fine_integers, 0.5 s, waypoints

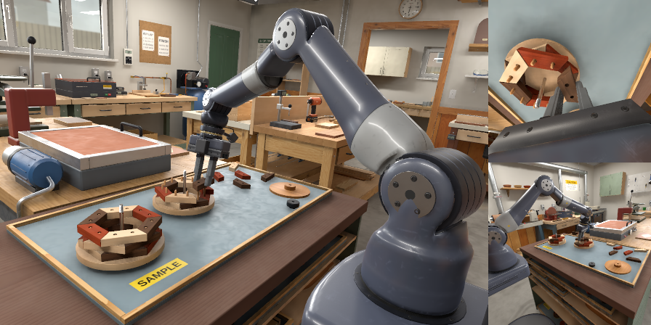R 624 -81 982, -5 25 -97, -98 -20 0, 27. Base. Camera -10 536 1286, 60 -75 -27, -77 -64 7
62359,-8070,98164,-22921,18729,2976,2687,0,0,0

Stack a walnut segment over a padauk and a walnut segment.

62410,-8071,96984,-22821,18618,2849,47,2,3,1
